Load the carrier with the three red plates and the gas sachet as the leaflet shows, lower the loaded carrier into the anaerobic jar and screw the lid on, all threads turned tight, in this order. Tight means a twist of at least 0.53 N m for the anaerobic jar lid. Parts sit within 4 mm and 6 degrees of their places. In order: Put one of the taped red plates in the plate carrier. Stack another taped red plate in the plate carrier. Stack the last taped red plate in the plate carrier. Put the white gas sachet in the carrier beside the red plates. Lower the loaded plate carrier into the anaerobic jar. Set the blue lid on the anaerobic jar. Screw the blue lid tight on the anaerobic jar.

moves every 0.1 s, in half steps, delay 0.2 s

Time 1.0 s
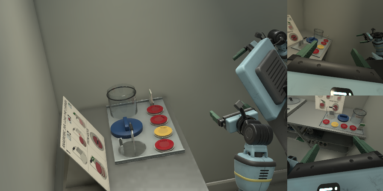C528 R601709699418550474456472585110e694741710 L563694577469508595595493531110e572761496

hold
R500496500 L500496500
R502488499e509482496 L502486499e505482487
R503476501e515468493 L503474501e510466478
R503464501e515456495 L504462498e513456479
R502454499e511450500 L502454499e512450484
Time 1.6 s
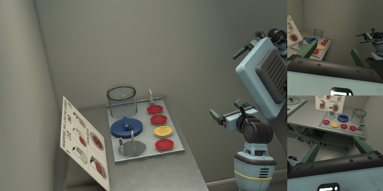C528 R601707699418550474456472585110e695740710 L563692577469508595595493531110e572759495

R500446500e509442500 L500448500e511440484
R500452500501500502500e507448501 L500452500501500502500e510448487
R500460500e507456501 L499458498e509456491
R500464500e507460501 L500464500e509460491
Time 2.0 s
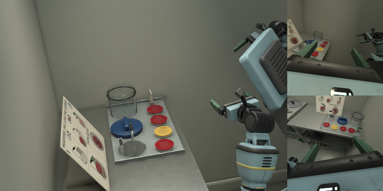C528 R601696699418550474456472585110e697728709 L563682577469508595595494531110e574748491

R500464500e505460502 L500466500e508460494
R500464500e503462503 L500466500e508462494
R500462500e503458503 L500462500e508458494
R500460500e505456502 L500458500e508454494
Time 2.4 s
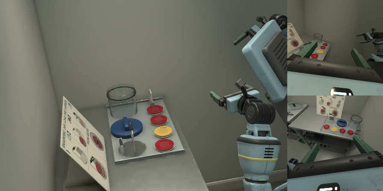C528 R602688699417550474456472585110e698719710 L563673577469507595595494531110e576739489

R500458500e505454502 L499458498e508454494
R498460501e503456503 L497460499e507454492
R498460501e503458503 L498460501e506456493
R500464500e505462502 L500464500e506460495
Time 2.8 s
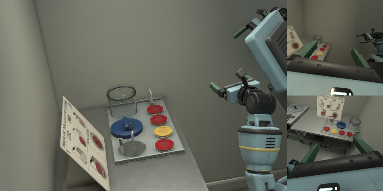C528 R602679699417550474456472585110e699710710 L563665577469507595595494531110e578729488

R500464500e505460502 L502464499e508460494
R500462500e505458502 L500462500e510458493
R499460498e505454502 L497460499e512454492
R497466499e509454500 L497466499e515458489
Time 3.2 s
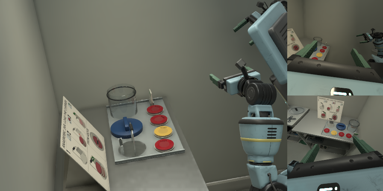C528 R601672699417550474456472585110e700701710 L563657577469507595595494531110e579720486

R497476499499500498500e508460499 L497476499e515468489
R498488501e506474499 L497490499499500498500e509482491
R498496501e504490498 L497498499e504494494
L498500501
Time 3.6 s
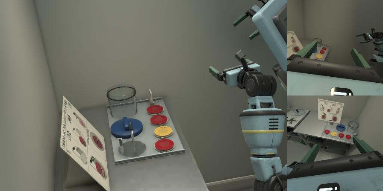C528 R601665699418550474456472585110e702691711 L563650577469508595595494531110e582712484

hold
hold
hold
B503499500
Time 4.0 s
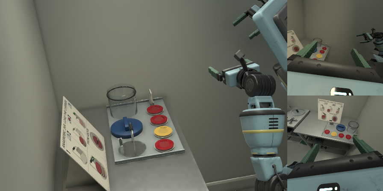C528 R601665699418550474456472585110e702690710 L562650577469508595595493531110e583711483

B512495500
B524490501
B536484502
B546480502
B553477502
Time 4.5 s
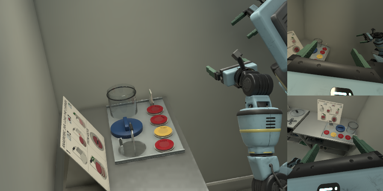C528 R599664700417550474456472585110e697690712 L561650577469508595595494531110e578711485

B557476502
B558476503
B555477503
B548480502
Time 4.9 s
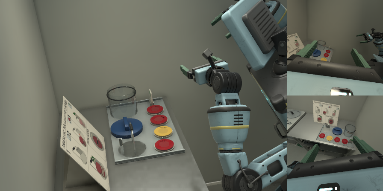C528 R576664707418550473455472585110e674690721 L539650585469508595595494532110e556711493

B539483501
B529488501
B517493501
hold
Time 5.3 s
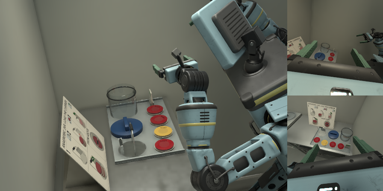C528 R549665716418550473455473585110e651690728 L513650593468508594594493532110e535711500

L507498497
hold
hold
hold
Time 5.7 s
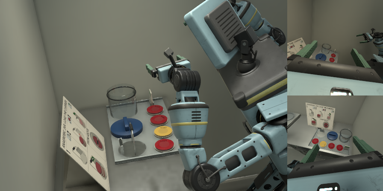C528 R545664717418550472455472585110e646690730 L509650594468508594594493533110e531711501

hold
hold
hold
hold
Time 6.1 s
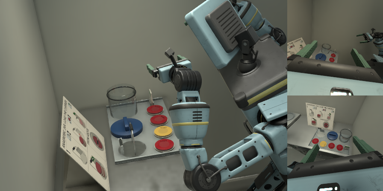C528 R545665717418550472455472585110e646690730 L509650594468508594594493533110e531711501

hold
R490510493501498497494
R478524486501496493500
R459546472503494488500
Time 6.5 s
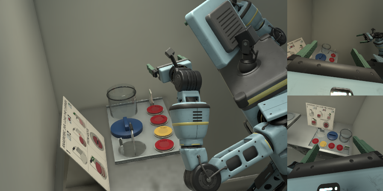C528 R545664717418550472455472585110e646690730 L509650594468508594594494533110e531711501

R443566462505492482500
R433580453505488478500
R432586445505486478500
R434590440506486480500
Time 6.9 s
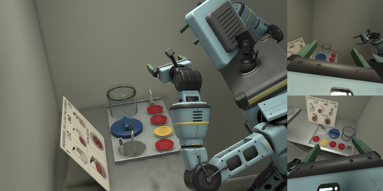C528 R539672713423556471450474583104e642686733 L509650594468508594594494533110e531711501

R437590438506486480500
R443590436507486481500
R446590434508486483500e397498533
R451590430506486484500
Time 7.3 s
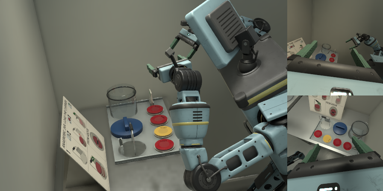C528 R525690701436569466438480576104e627679740 L509650594468508594594494533110e531711501

R455592428506484484500
R460592426505484487500
R463592422505482487500
R468590420503482488500
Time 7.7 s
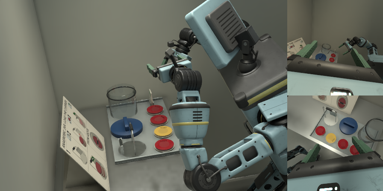C528 R513710686450578464428485568104e602681747 L509650594468508594594494533110e531711501

R472590418503482488500
R478590416504482489500e393580471
R483590413503482492500e407576463
R488584414501480493500
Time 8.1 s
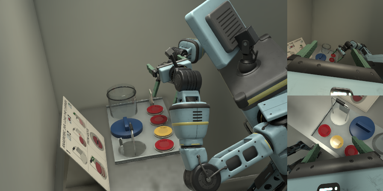C528 R506730670463584460418491557104e576697746 L509650594468508594594494533110e531711501

R493582416499480492500
R495574421498482495500
R500564428498484495500
R501546445498488496500
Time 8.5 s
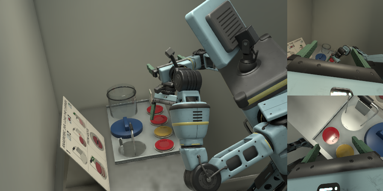C528 R502751649476587456410497543104e557714736 L509650594468508594594494533110e531711501

R500530465499494498500
R500514485
hold
hold
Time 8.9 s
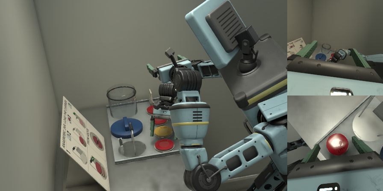C528 R502762637483587454406500535104e550723728 L509650594468508594594494533110e531711501

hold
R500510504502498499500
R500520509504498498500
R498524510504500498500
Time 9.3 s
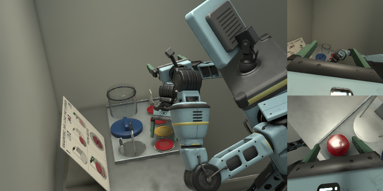C528 R502762636483587453406500535104e549723728 L509650594468508594594494533110e531711501

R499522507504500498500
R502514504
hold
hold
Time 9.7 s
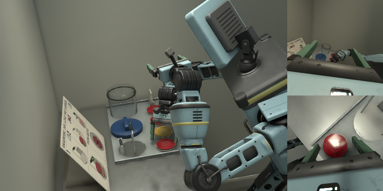C528 R501767638484588456406500534104e550724728 L509650594468508594594494533110e531711501

R500500500
R503500501
R511502506
R523502512
R529502516
R528502514
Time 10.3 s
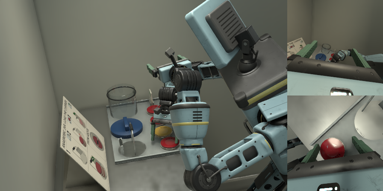C528 R503768639484588456406500534104e551724729 L509650594468508594594494533110e531711501

R517502508
hold
hold
hold
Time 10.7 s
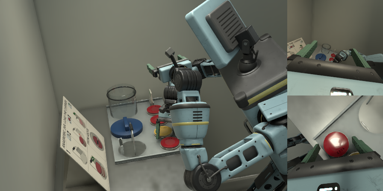C528 R508768641484588456406500534104e555723732 L509650594468508594594494533110e531711501

R501504502
R501510502
R501512502500502500500
R500512500
R500512500
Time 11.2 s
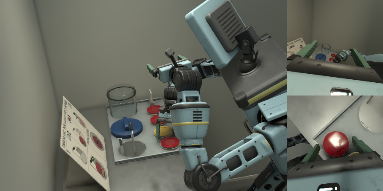C528 R508769641484588456406500534104e555723732 L509650594468508594594494533110e531711501

R500512500
R500510500
R500510500
R500508500
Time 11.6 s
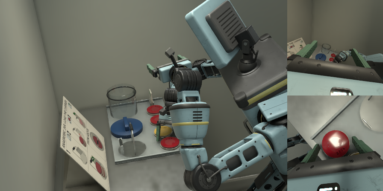C528 R508772642484588456406500535104e556724732 L509650594468508594594494533110e531711501

hold
hold
R499500498500500500483
hold
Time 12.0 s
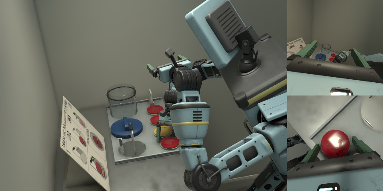C528 R508773642484588456406500535104e556724732 L509650594468508594594494533110e531711501

R500500500
hold
hold
hold
R500484500
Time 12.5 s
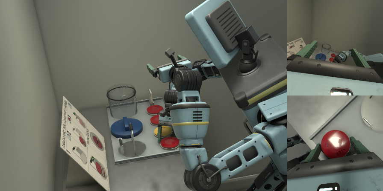C528 R508773641484588456406500535092e556725732 L509650594468508594594494533110e531711501

R497468499500502500500
R480462500500518500500e486486498
R462468499500534500500
R451484498500546500500
